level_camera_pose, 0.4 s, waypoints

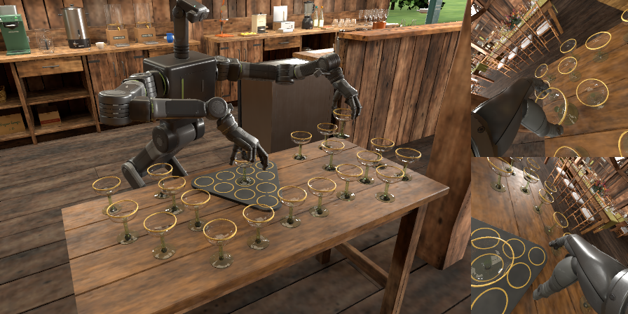R 32 536 1057, 1 100 0, 96 0 -27, 96, tips 15 -12 123, 23 104 125, 6 106 125, -10 40 66, -22 39 59. L 444 471 1380, 1 100 0, -67 0 74, 78, tips 15 -1 124, 24 -94 125, 6 -95 125, -10 -41 57, -22 -41 51. Base. Camera 1423, -1 43 90, 100 2 0
R508634514501600500596500473096t500500500i500500500m500500500r500500500l500500500 L611618595501600500433500574078t500500500i500500500m500500500r500500500l500500500 B500500500

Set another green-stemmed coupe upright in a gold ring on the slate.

R510634489500600500588500453096i500502499m500499501r500501499 L594611582501600500440500580063t502461496i498523500m500521498r500498499
